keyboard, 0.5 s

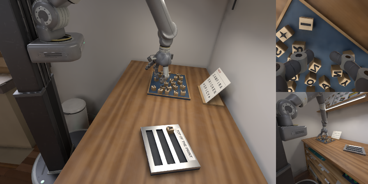R 155 418 848, -2 100 5, -40 -6 92, 29, tips 0 -27 176, 30 125 157, 0 25 178, -30 125 157. Base. Camera 484, 3 53 85, 100 -5 0

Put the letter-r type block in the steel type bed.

> d6 s14 e29 x2
